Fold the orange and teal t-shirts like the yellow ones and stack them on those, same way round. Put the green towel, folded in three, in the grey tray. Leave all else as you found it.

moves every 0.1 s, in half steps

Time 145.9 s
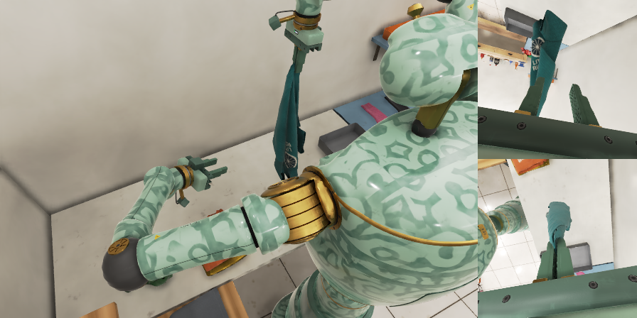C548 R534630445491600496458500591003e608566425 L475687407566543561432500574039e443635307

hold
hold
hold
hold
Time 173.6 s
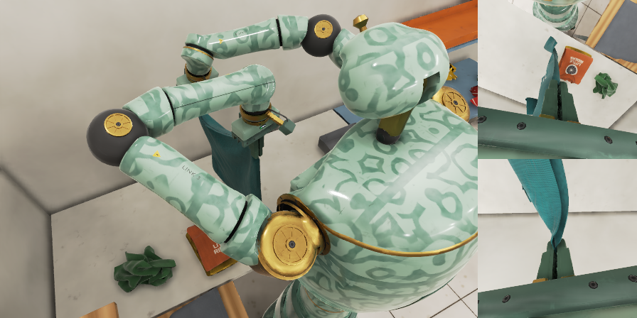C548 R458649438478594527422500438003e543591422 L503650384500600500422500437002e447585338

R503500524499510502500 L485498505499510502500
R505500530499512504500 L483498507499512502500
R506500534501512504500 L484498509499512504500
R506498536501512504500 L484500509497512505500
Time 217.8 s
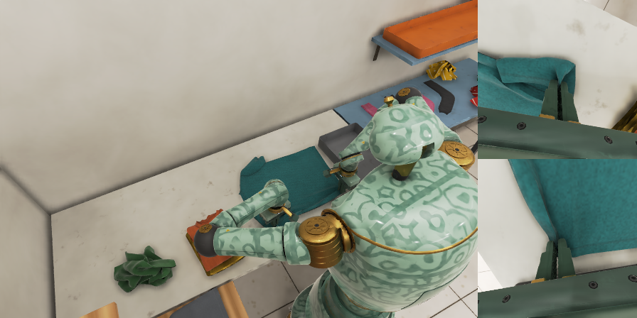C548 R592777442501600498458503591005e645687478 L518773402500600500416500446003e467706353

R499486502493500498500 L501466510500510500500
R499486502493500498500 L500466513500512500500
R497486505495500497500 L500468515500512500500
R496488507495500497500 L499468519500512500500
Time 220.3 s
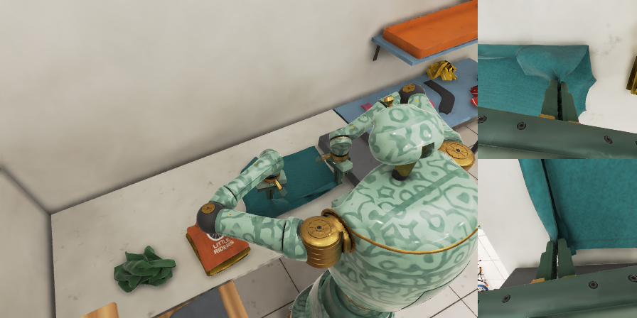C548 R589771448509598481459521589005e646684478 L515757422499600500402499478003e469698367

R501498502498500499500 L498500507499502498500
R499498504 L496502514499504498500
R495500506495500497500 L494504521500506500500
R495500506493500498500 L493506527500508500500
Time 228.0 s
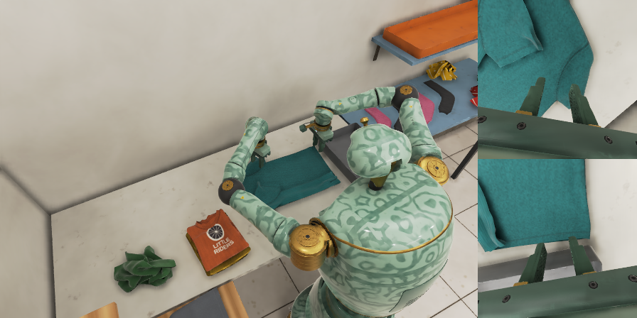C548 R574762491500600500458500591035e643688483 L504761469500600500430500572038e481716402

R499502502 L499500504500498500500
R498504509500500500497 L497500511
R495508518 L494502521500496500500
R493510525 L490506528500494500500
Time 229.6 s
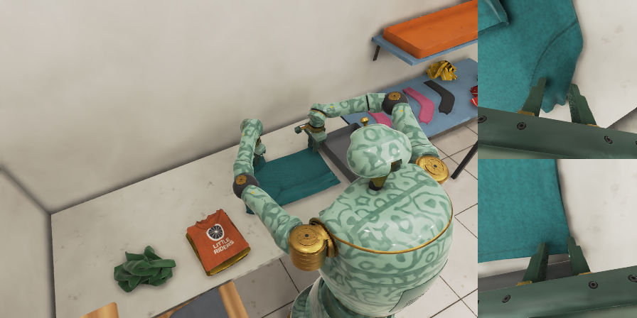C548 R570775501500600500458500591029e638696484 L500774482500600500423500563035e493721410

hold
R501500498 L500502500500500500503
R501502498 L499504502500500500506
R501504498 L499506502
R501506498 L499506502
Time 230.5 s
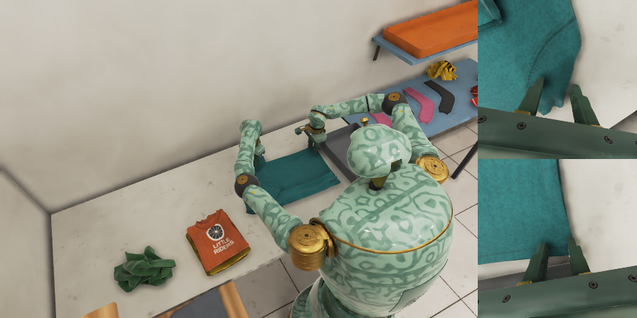C548 R571776501500600500458500591029e638697485 L499776483500600500423501563041e494722411

hold
R499504498 L499506498
R499514498 L499516498
R499518498 L500518500
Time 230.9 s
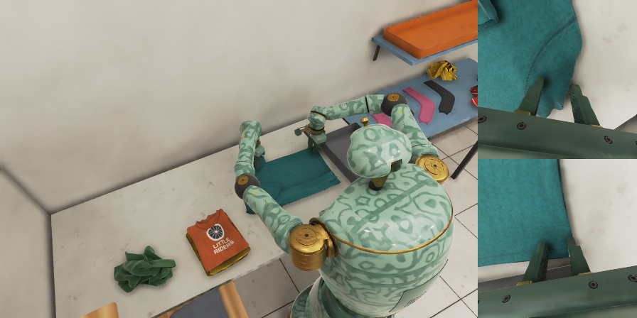C548 R571778501500600500459500591029e637698485 L499778483500600500423501563041e494723411

R502512499 L502512499
R502504499 L502506499
R502506499 L500506500
L500506500
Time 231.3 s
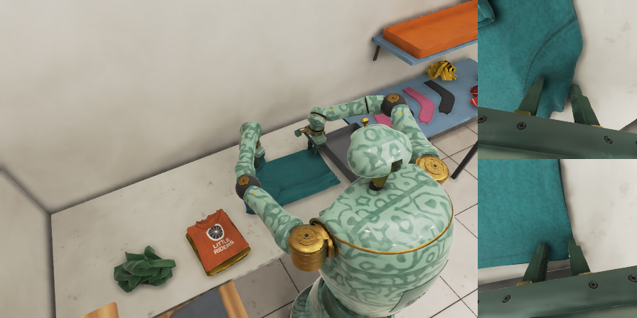C548 R571779501499600500458500591029e637699485 L499779483501600500423501563040e495723411

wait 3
R502504499
hold
R502504499499500498496 L501506498501500502494
R501504498 L503506497
R503504497500500500496 L505504496500500500490
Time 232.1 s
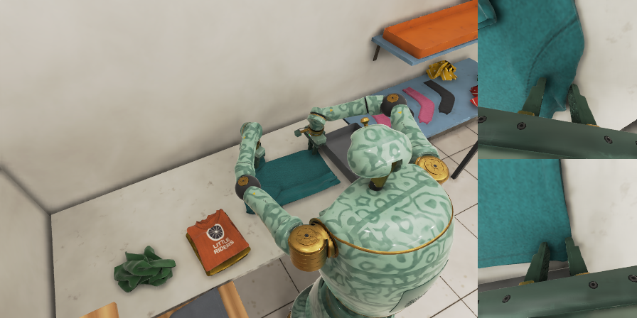C548 R571779501500600500459500591025e637699485 L499779483500600500423500563034e495724411

R503504495 L505506494
R503506495500500500495 L507506494500500500492
R503504495 L507506494
R503504495499500498496 L505506494500500500493
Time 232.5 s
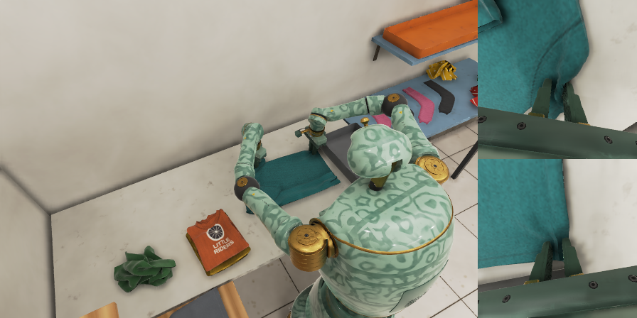C548 R571779500500600500458500591017e638699485 L501779482501600500423500563019e494724410

R505506494 L505506494
R505506494500500500494 L506506492500500500494
R505504490500500500494 L510506491500500500494
R505504490 L508506491
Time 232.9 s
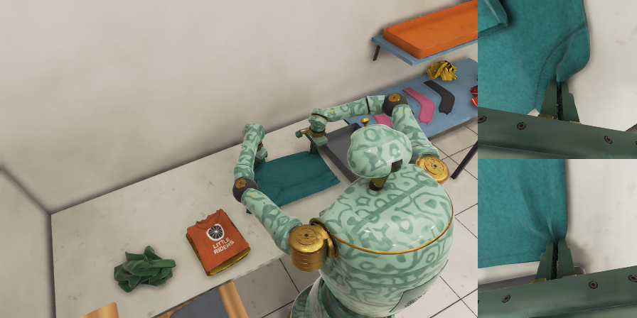C548 R572779498500600500458500591005e638699485 L502779481500600501423500563004e492725409

L505506494
R504506499
L501506498498500501500
hold
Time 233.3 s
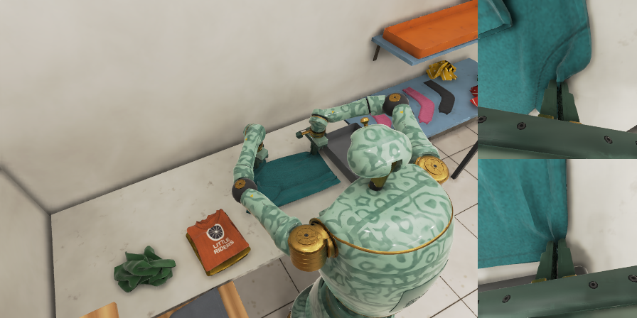C548 R572779498500600500458500591005e639698485 L502779480500600500423500563004e492725409

hold
hold
R504504499 L499504498500500500500
R504500499502500499500 L501500498501502502500
R504496499 L501492496503506503500
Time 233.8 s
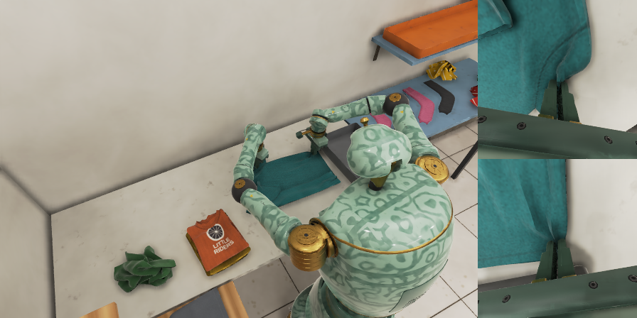C548 R572779498500600501458499591004e639698485 L503779480499600501423499564004e492725409

R503490497504500501495 L502482493505508503500
R503484495507500502500 L503472491507510504500
R502482493507500504500 L505468488508512506500
R502482493507500504500 L506468486509512508500
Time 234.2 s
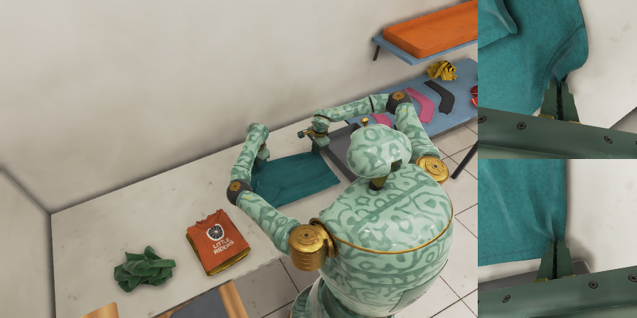C548 R573776497498600505458494591003e641696484 L503773478496600507429492570004e487724406

R502484493507500504500 L506470486509512508500
R504486493507500504500 L505474482508514506500
R503486491507500504500 L508476479508514506500
R505488488507500502500 L510478476509514508500
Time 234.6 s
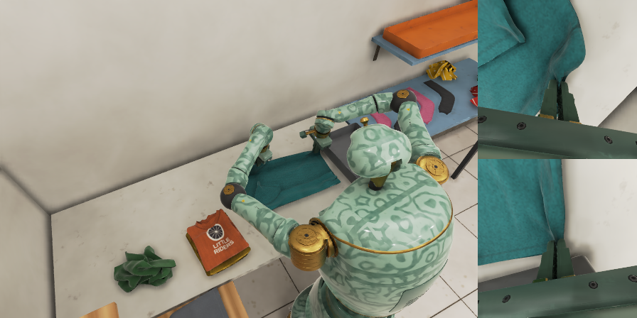C548 R573773495495599511459488590003e644694484 L505768474491599514437484576004e482722401

R505490488507500502500 L510480476509514508500
R505492488509500503500 L512484476508514506500
R505492488509500503500 L511486474508514506500
R504492486507500504500 L510488472508514506500
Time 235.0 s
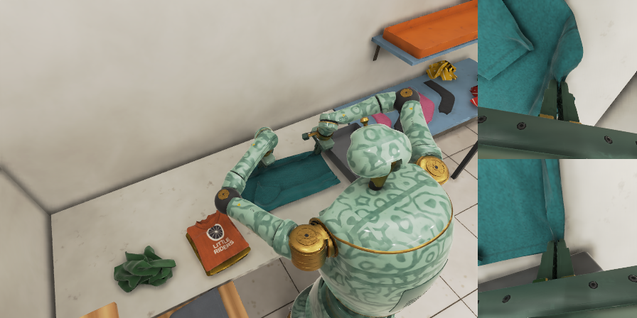C548 R574771493493598517459481589003e646693484 L507764469488597522446475581004e477722397

R506494486507500504500 L512490471508514506500
R507496488507500504500 L513494473508512506500
R505498488507500504500 L512498471509512508500
R504500486507500502500 L512502471509514508500
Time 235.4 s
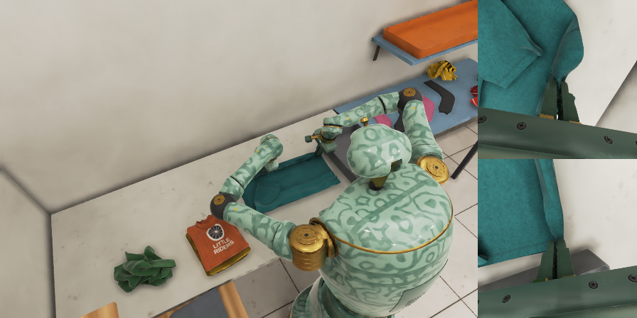C548 R575771490489597522460475588003e649692483 L510763463485594530456467584004e474722392

R506500486509500502500 L510504472508514506500
R506500486509500503500 L511504474508514506500
R505502488507500504500 L511504474510514505500
R505504488507500504500 L511508474511514507500
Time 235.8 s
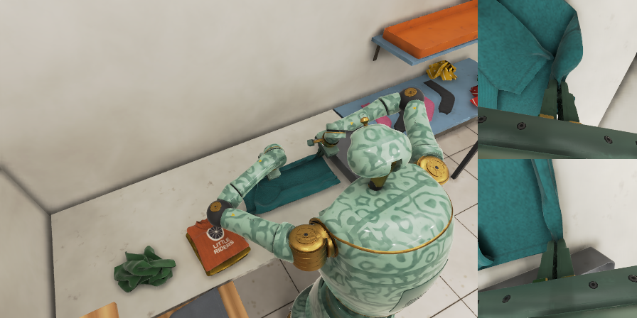C548 R576771488487595528460469586003e650692483 L512764458485591538467459585004e471725386

R505506488507500504500 L512512476509514508500
R505508488509500503500 L510514478508512506500
R505508490509500502500 L510516478508512506500
R503508491509500502500 L507518481509514508500
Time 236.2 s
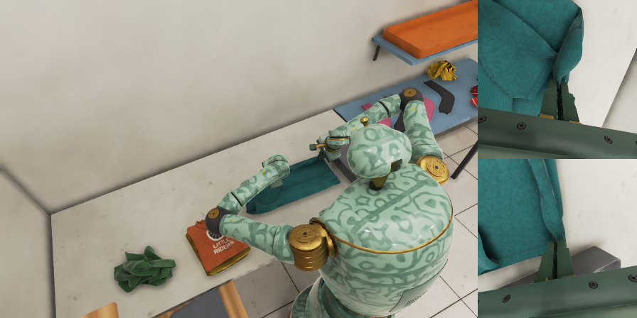C548 R577773485485593534461463584003e650692483 L514768453484588545477452585004e469729382

R504508493507500504500 L506520484509514508500
R504510493507500504500 L506522486510514505500
R502510493507500504500 L505520488508512506500
R501508496507500502500 L503516491508510506500
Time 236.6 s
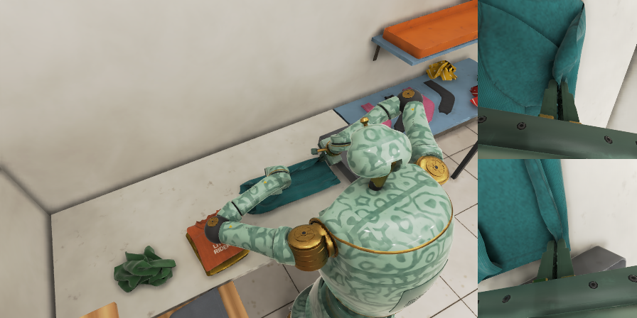C548 R578775484483591538462458582003e650694484 L515772451485584551487447584004e468734376

R501508498505500503500 L504514493506510505500
L503510495505506503500
R502502499502500501500 L501506498502504501500
R502500499
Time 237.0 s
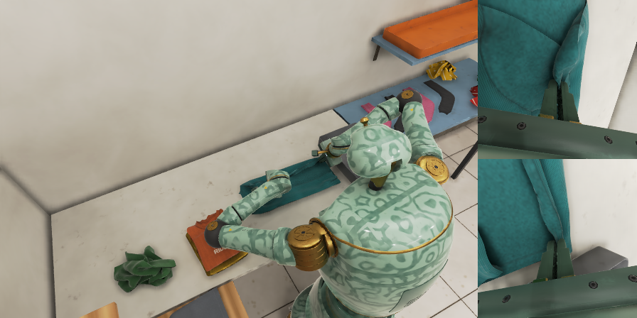C548 R578776484481589541462455581003e649695484 L515774450486582555493444582004e468736373

L500500500
hold
hold
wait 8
R500498500500500500510 L499498498500500500506
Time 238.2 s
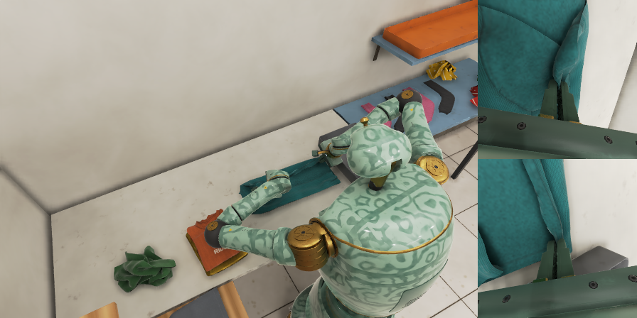C548 R578776484481589541463455581003e649695484 L515774450486582555493444582005e468736373

R501498498500500500507 L499498498498500501500
R501496498500500500507 L501496498496500499511
R503494495498500499500 L503494495496500499500
R502494493498500499511 L504494493496500499513
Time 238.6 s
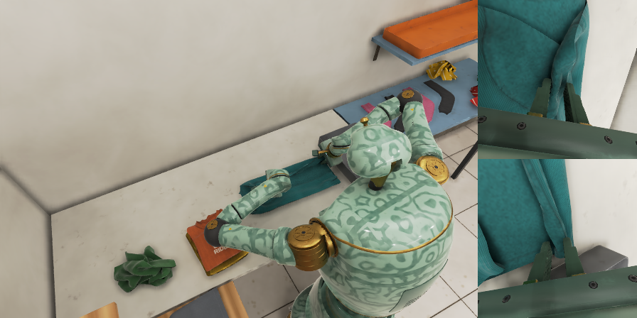C548 R578775483482590540462456582030e650694484 L516774449486584553492446584033e468735374

R503492491498500499500 L503492491493500498500
R505490488498500499507 L505492488493500498507
R504490486496500499500 L506490486491500498500
R506490484493500498503 L507488481487500498500
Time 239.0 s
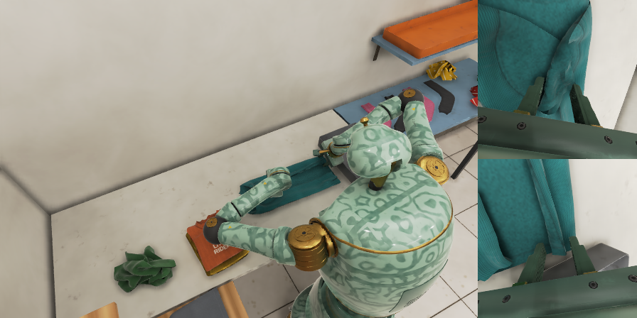C548 R579773481483591537462459583040e650693483 L517772446487587547492451587041e468733375

R508488479493500496500 L508486477482500495500
R509486472491500497500 L510486472477500494500
R508482471491504497500 L509482472477500494500
R508478471491506497500 L506478477478502496500
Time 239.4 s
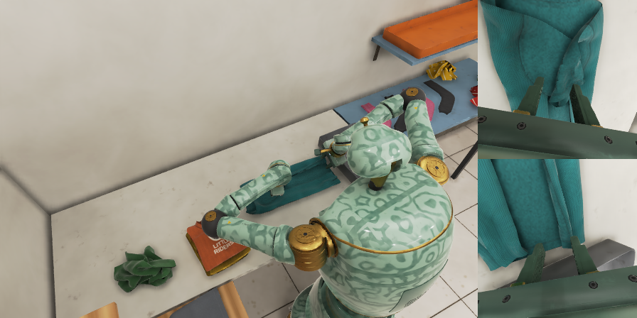C548 R581770475486594532462465586040e651691483 L518768441491594533490466593041e467727378

R502472472491510498500 L503472482478504496500
R496464472492512502503 L502468487479504498500
R491458469492512502500e490472495 L503462489480504497500
R489454470494512502500 L501460489480506497500
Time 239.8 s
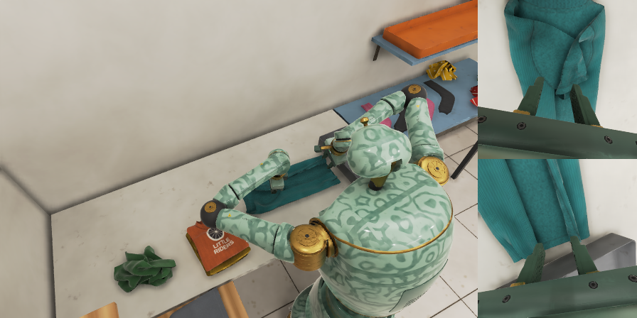C548 R580762469487595527470470591041e650687482 L519761438494598519493481598041e467718382

R488456472494512502500 L500462492483504499500
R489462478494510502500 L501466496487504500500
R494474485 L499476498491502498500
R495482491498504501500 L499484498
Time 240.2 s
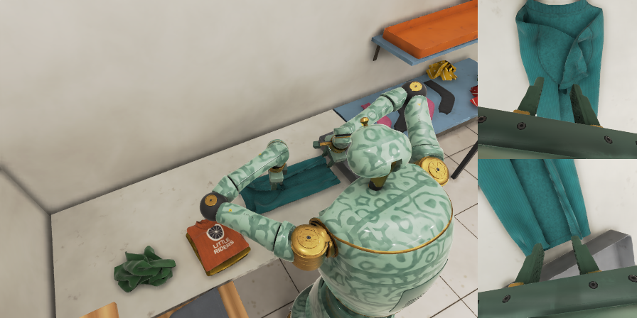C548 R578755465488596525476472593043e648683481 L519755437495599510495489599041e468711384

L499492498498500499500
R499496498
hold
hold
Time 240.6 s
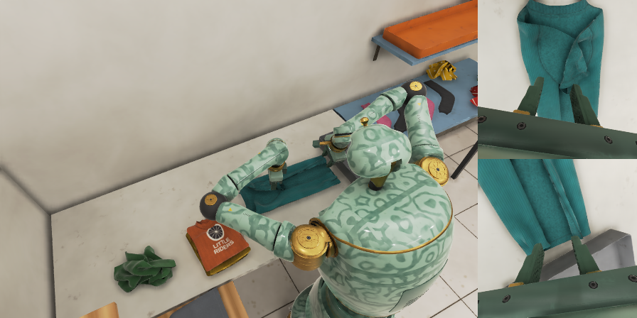C548 R578755465488596525477473593043e647682481 L518754437496599510495490599041e468710385

B500501499
B500509495
B499522489
B499536482
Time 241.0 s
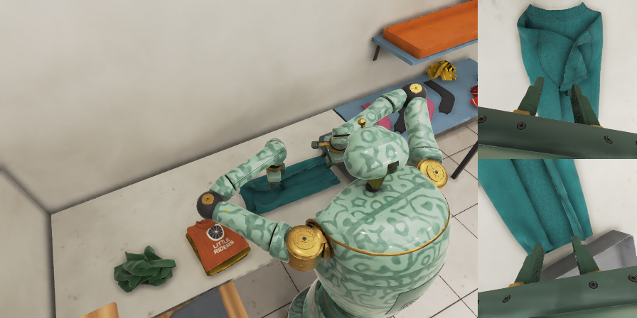C548 R575755462489596525479473594043e646682478 L516754436496599510497490599041e464710384

B499544478
B499546476
B499539479
B499528485
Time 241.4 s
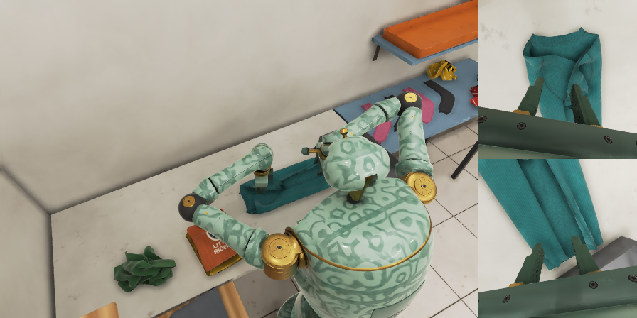C548 R566754454491596526485473595043e638682465 L505754432497599510504490599041e451710384

R502500501 B499514493
hold
hold
hold
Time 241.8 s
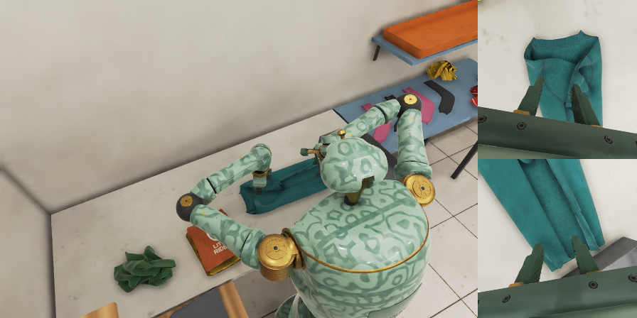C548 R566755454491596526486473595043e636682463 L504754432497599510504490599041e448710384

hold
hold
hold
R495500497500502500500 L499498502500502500500
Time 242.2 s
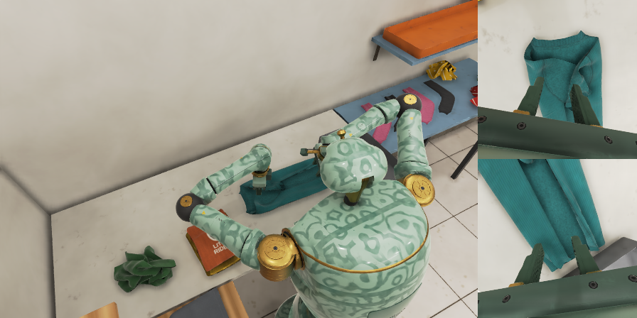C548 R565755453491596526486473595043e636682463 L504754432497599510504490599041e448710384

R488498493499506502500 L493500504500506500500
R478498488499512504500 L488500508498510501500
R468500482497518505497 L483500513498516501500
R455500476497524505500 L478500519496522501500
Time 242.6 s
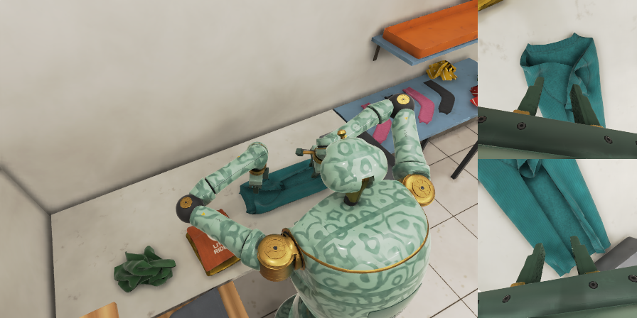C548 R560755451491596526497474597040e631683464 L501755434497600509514492599041e448711383

R446500472496530507500 L473500523496526499500
R441500471497532509500 L472500525496528499500
R443500471497532509500 L473502523496528501497
R441500470495532510500 L477502521496528501497
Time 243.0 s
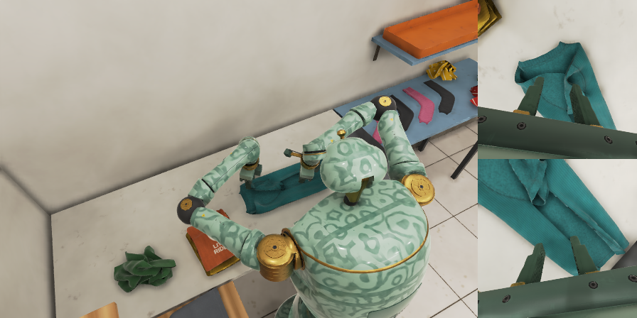C548 R547755445491596525521477595040e616684465 L495755439499600505534495594041e449714384

R441500470495532510500 L479504521496528501500
R443502471497532509500 L481504520496530501500
R443502471497532509500 L481504520496530501500
R443502471497532511500 L484504517496528501500
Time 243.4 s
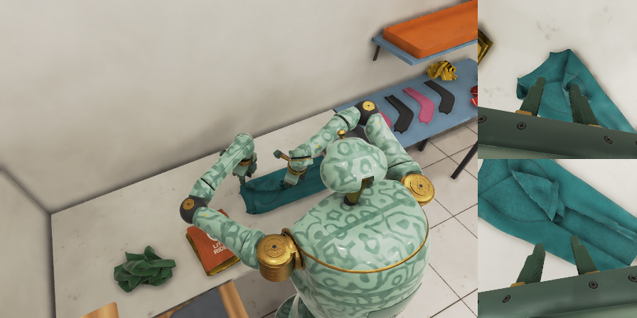C548 R535755438491597524545483588040e602688463 L491756444500600502554499584038e450716385

R446500472497532511497 L488506516496528501500
R448502472495532510500 L492506515498528501500
R446504472495532510500 L494508514500528500500
R446506474497534509500 L494512514500530500500
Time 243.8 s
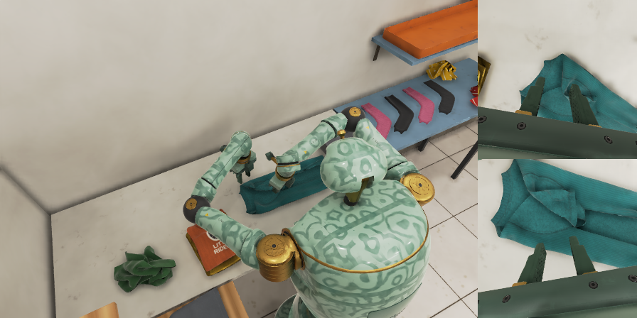C548 R523756432489597523566489574037e590691459 L489758447500600500571500571038e452719387

R448512474497532509500 L495516512500530500500
R448518474497532509500 L497520511500528500500e512532505
R449524476497532509500 L497522511500528500500
R451530477498532507500 L499524511500528500500
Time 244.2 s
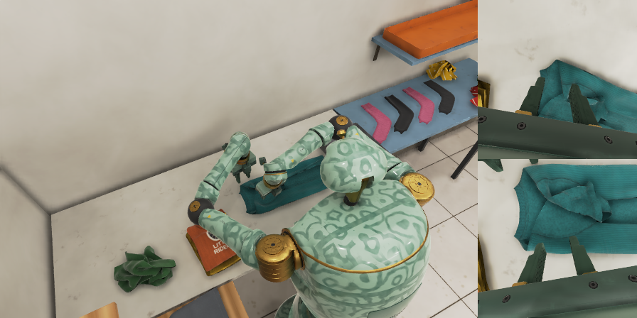C548 R512761427489597523583496556037e579696454 L488763450500600499584500554038e455725389

R455532476498530507500 L500526508502528501500
R462528478498526507500 L502522506502522501500
R470524484498520507500 L501518504500518500500
R480516489497514505500 L501512504500512500500
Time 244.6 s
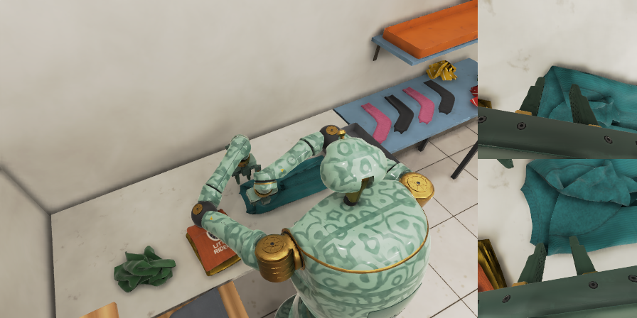C548 R504767423490597523592500540037e571702449 L488768451500600500592500539038e457730389

R488510493499508504500 L502508501500508500500
hold
R499500498
R500498500500500500500
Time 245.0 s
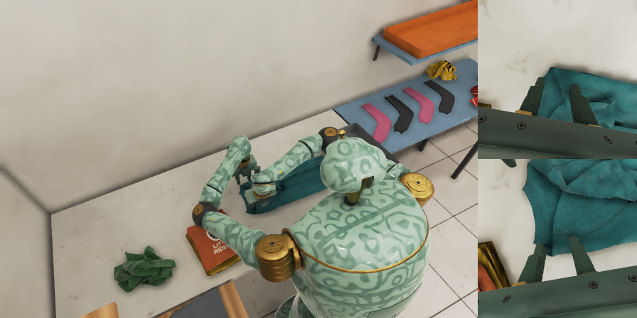C548 R503768423489597524593501537037e570704448 L489768452500600500593500537038e457731389

hold
R501500498
R501504496 L502504499502500499500
R501508496501500498500 L502510499
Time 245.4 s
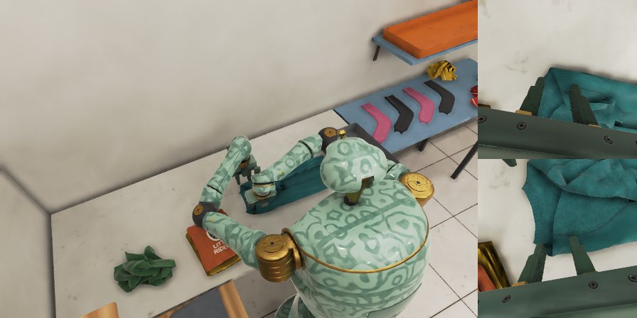C548 R503768422489597524593501537037e570704447 L489769452500600500593500537038e457731389

R498514494 L502516499501500498500
R500518492501500498500 L502518499501500498500
R500522492501500498500 L504522499503500497500
R500520492503500495500 L504520501503500497500
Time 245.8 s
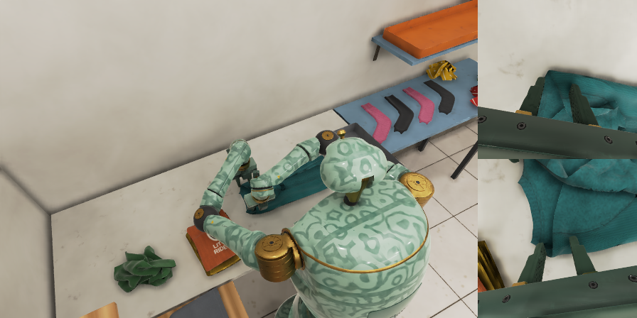C548 R502773421492597525593499537037e568706446 L489774452502600502593497537038e458735388

R500516492 L502518499501500498500
R498512494 L502512499501500498500
hold
hold
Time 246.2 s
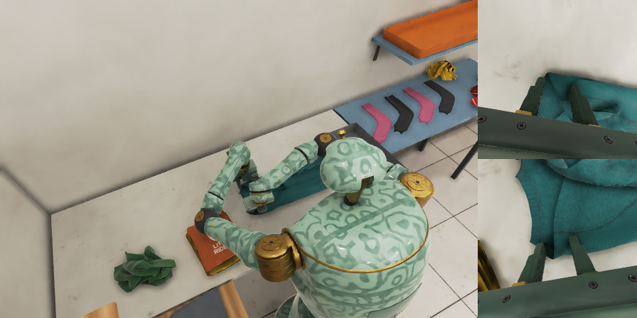C548 R502775420493597525593497537037e566708444 L489776452504600502593496537038e458738387

hold
R502500499 L500500500
R502508499 L500510500
R500516500 L502516499
R500514500 L502514499
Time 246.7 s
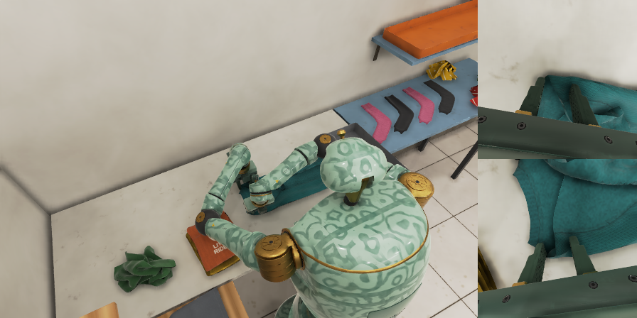C548 R502777420493596525593497537037e566709444 L489778452504600502593496537038e459739387

R500506500 L500508500
R500504500 L499506498
R500504500 L499506498
R500504500 L500506500
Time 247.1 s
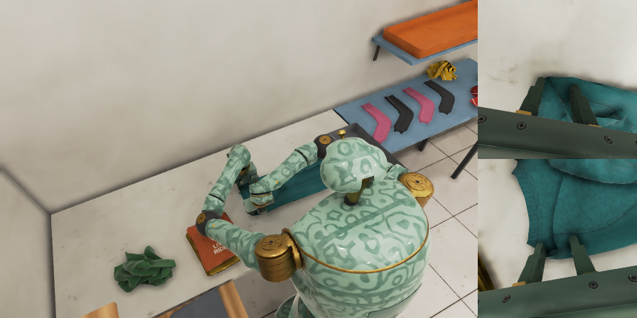C548 R502778420493596525593497537037e566709444 L489779452504600503593495537038e459740386

R501504502
hold
L500506500
hold
R501504502500500500494 L499506498500500500493
R498504501
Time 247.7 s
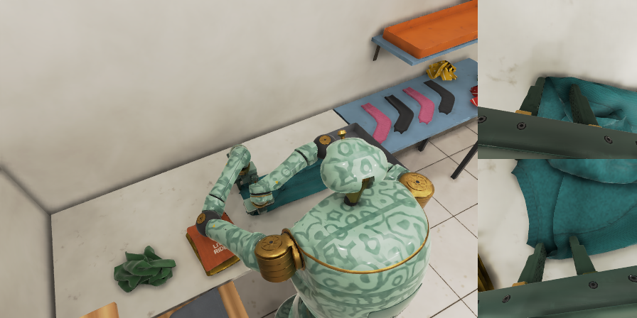C548 R502778420493597525593497537032e566710444 L489779452504600503593495537033e459741386

R496504499500500500493 L498506499498500501492
L495506497
R496504499500500500493 L495506497501500502493
L495506497501500502500
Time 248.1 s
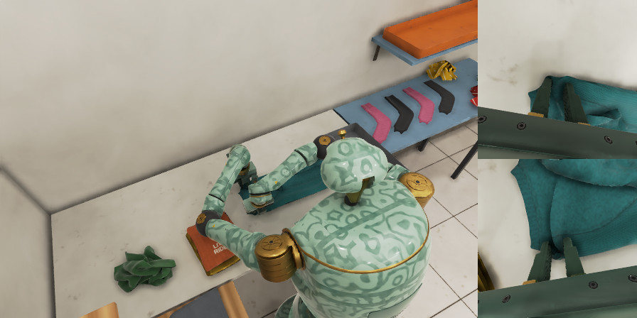C548 R501778420494596525593496537019e565709443 L489779452504600503593495537019e459741386

R496506499500500500493 L494506495498500501493
R496504499 L494506495498500501500
R496504499501500502493 L493506498498500501493
R493504498501500502493 L493506496501500502493
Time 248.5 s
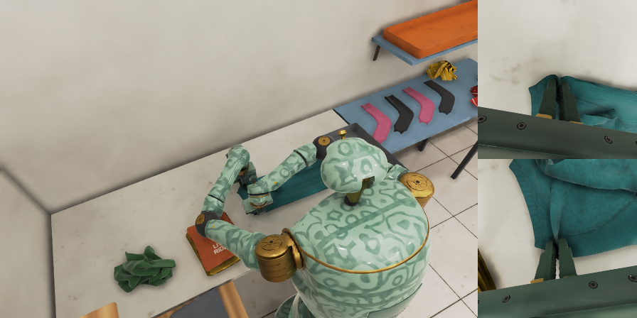C548 R501778420493596526593496537007e565709443 L488779451504600502593495537007e459740385

R493506498 L493506496
hold
R498504499 L498508499498500501500
L498506499
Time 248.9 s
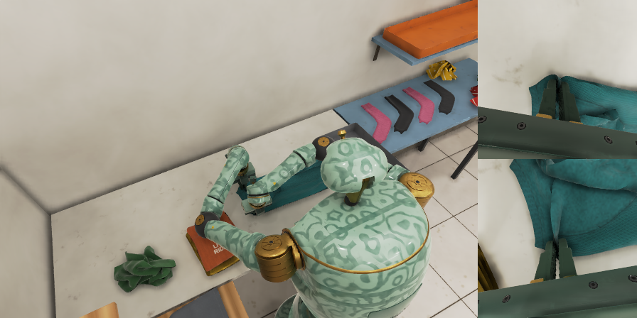C548 R500778420493596526593496537007e564710442 L488779451504600503593495537007e458740385

hold
R500504500
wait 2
R500504500498500501500
hold
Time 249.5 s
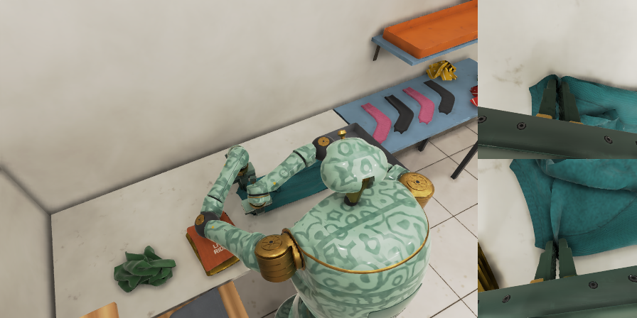C548 R500778420493596525593497537007e564710442 L488779451504600503593495537007e458740385

R498500499499500502500 L497502497497500503500
R498498499497500503500 L495498497497500505500
R495492497497500505500 L495494497497500505500
R495488497497500505500 L493488496497500505500
